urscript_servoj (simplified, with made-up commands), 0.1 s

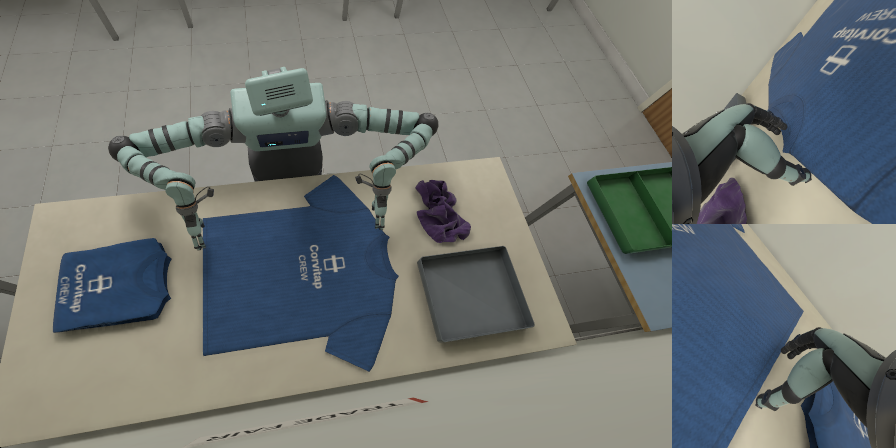R joints 25 92 7 134 97 -90 80, 473 -319 90, 0 0 -100, 100 -1 0, 66, tips 13 0 105, 18 79 106, 4 80 105. L joints 34 92 -5 135 94 -88 83, 478 303 78, 0 0 -100, -100 0 0, 64, tips 13 -2 105, 18 -78 106, 4 -80 105. Torso joints 114. Base. Camera 957 3 1202, -38 12 -92, 16 99 6
right: servoj([0.4338, 1.6073, 0.1284, 2.3326, 1.6996, -1.5715, 1.3983])
right: rq_move(45)
right: set_thumb([0.013, 0.000, 0.105])
right: set_index([0.018, 0.079, 0.106])
right: set_middle([0.004, 0.080, 0.105])
left: servoj([0.5946, 1.6105, -0.0800, 2.3522, 1.6353, -1.5431, 1.4522])
left: rq_move(51)
left: set_thumb([0.013, -0.002, 0.105])
left: set_index([0.018, -0.078, 0.106])
left: set_middle([0.004, -0.080, 0.105])
set_torso([0.114])
set_base([0.000, 0.000, 0.0000])

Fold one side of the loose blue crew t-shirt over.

right: servoj([0.4184, 1.5661, 0.0774, 2.3442, 1.6139, -1.5503, 1.3998])
right: rq_move(41)
right: set_thumb([0.013, -0.001, 0.105])
right: set_index([0.018, 0.079, 0.105])
right: set_middle([0.003, 0.080, 0.105])
left: servoj([0.5746, 1.5753, -0.1143, 2.3648, 1.5647, -1.5337, 1.4639])
left: rq_move(40)
left: set_thumb([0.013, 0.001, 0.104])
left: set_index([0.018, -0.080, 0.105])
set_base([0.000, 0.000, 0.0001])
